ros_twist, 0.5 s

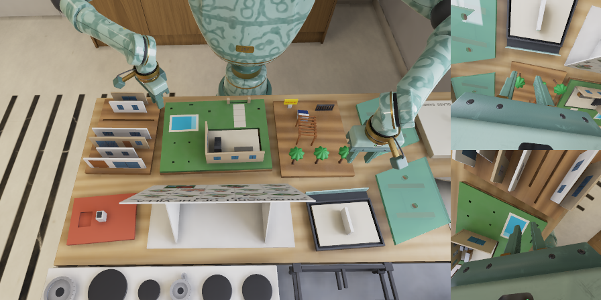R 346 -256 129, 0 0 -100, -66 -75 0, 20. L 500 338 172, 0 0 -100, 11 -99 0, 36. Base. Camera 915 48 878, -49 -8 -87, -13 99 -2

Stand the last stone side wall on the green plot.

right_twist: {linear: {x: -0.101, y: -0.202, z: -0.017}, angular: {x: 0.00, y: 0.00, z: -1.18}}
right_gripper: {position: 0.020}
left_twist: {linear: {x: 0.000, y: 0.000, z: 0.000}, angular: {x: 0.00, y: 0.00, z: 0.00}}
left_gripper: {position: 0.036}
cmd_vel: {linear: {x: 0.000, y: 0.000}, angular: {z: 0.000}}
